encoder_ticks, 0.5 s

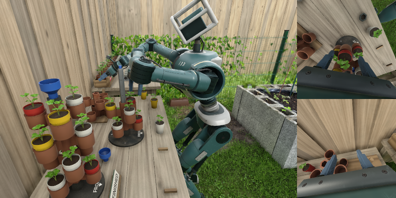R joints 116 48 -122 105 -135 49 82, 627 -235 252, 83 0 -55, 0 -100 0, 62. L joints 106 20 -88 110 -80 97 -53, 380 35 247, 12 9 -99, -61 79 0, 75. Torso joints 300. Base. Camera 341 955 611, -4 -91 -41, -100 5 -2
3369,2589,659,3243,512,2606,2976,62,3255,2277,1044,3297,1134,3149,1449,75,300,0,0,2048

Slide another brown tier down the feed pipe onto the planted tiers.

3281,2446,698,3267,423,2727,3144,62,3244,2159,1084,3289,1236,3056,1758,75,299,0,0,2048
